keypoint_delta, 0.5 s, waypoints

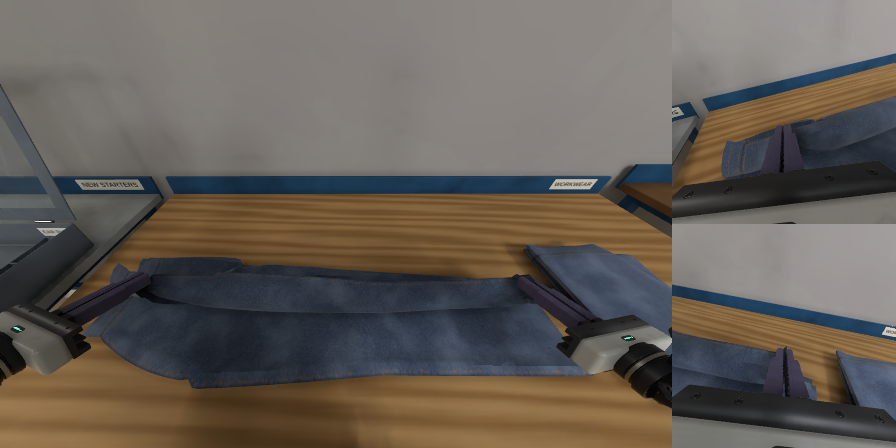R 408 405 283, -17 26 95, 99 0 17, 5. L -397 379 273, 29 31 91, 95 0 -31, 2. Base. Head 0 40. Camera 502, 0 64 76, 100 0 0

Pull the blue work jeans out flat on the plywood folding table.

R501507489505500500495500499 L500509489495501502503501499 B500500500
